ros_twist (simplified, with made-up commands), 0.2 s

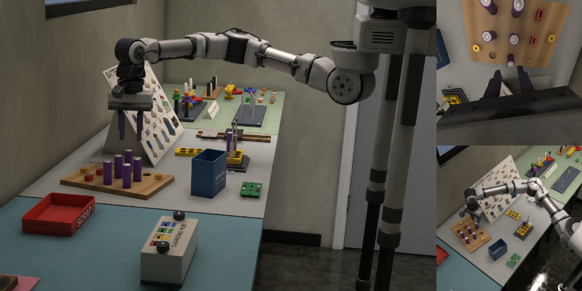R 810 137 114, 0 1 -100, 99 11 0, 34. Base. Camera 381 1662 548, 12 -95 -28, -99 -14 4

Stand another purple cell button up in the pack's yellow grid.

twist: {linear: {x: 0.014, y: 0.009, z: -0.019}, angular: {x: -0.01, y: 0.03, z: 0.04}}
gripper: {position: 0.034}
cmd_vel: {linear: {x: 0.000, y: 0.000}, angular: {z: 0.00}}
